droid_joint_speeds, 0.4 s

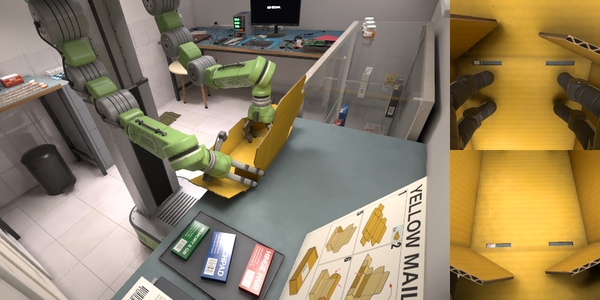R joints 11 5 51 38 83 -121 35, 560 -121 25, 3 67 -74, 100 -1 3, 126, tips 18 -93 133, 18 103 128, -18 87 139, -18 -80 143. L joints -14 19 29 60 51 -136 -116, 568 71 18, 1 0 -100, 100 -2 1, 66, tips 19 41 147, 18 -41 147, -18 -40 147, -18 41 146. Torso joints 735. Base. Camera 895 -583 544, -48 63 -61, 83 54 -10

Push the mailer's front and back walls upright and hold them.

[0.00, 0.07, 0.00, -0.09, 0.04, -0.05, 0.09, 0.00, 0.001, 0.027, 0.016, 0.000, -0.038, 0.026, 0.000, -0.050, 0.021, 0.000, 0.047, 0.020, 0.00, 0.00, 0.00, 0.00, 0.00, 0.00, 0.00, 0.60, 0.000, 0.000, 0.000, 0.000, 0.000, 0.000, 0.000, 0.000, 0.000, 0.000, 0.000, 0.000, 0.000, 0.000, 0.000, 0.000]
